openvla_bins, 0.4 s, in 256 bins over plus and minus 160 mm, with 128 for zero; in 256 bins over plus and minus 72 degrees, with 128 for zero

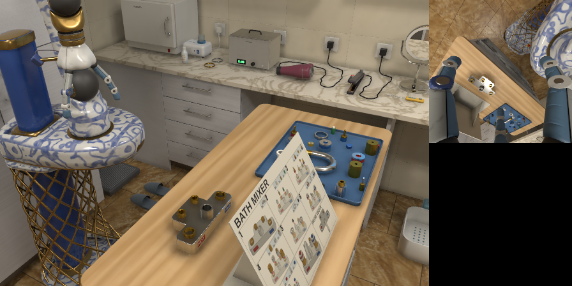R -340 -114 1024, 2 86 52, 26 -50 83, 142, tips 0 -82 147, 71 41 147, -71 41 147. Base. Camera 810, -2 -86 -52

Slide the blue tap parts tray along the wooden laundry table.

128 128 128 128 128 128 255 128 128 128 128 128 128 128 128 128 172 207 118
